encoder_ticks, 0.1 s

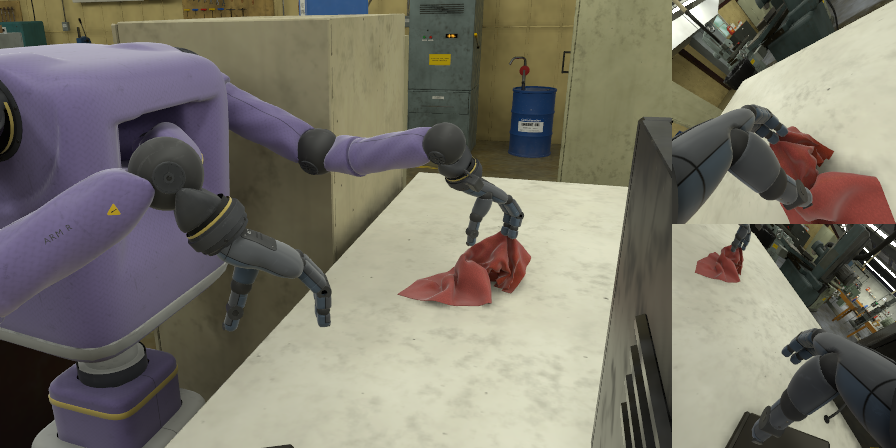R joints 48 51 -33 113 62 -79 13, 501 -260 176, 0 1 -100, 87 50 1, 83, tips 17 -11 104, 26 92 107, 7 92 107. L joints 63 12 -36 58 3 -90 65, 676 264 104, 1 0 -100, -69 -72 -1, 71, tips 17 3 106, 26 -83 107, 7 -83 107. Torso joints 390. Camera 779 -797 498, -34 88 -34, 94 35 -2
2593,2627,1671,3335,2750,1150,2195,83,17,-11,104,26,92,107,7,92,107,2759,2180,1639,2704,2079,1029,2787,71,17,3,106,26,-83,107,7,-83,107,390

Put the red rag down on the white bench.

2593,2627,1671,3335,2750,1150,2195,83,17,-11,104,26,92,107,7,92,107,2791,2161,1641,2716,2077,979,2780,71,17,3,106,26,-82,106,7,-84,107,390
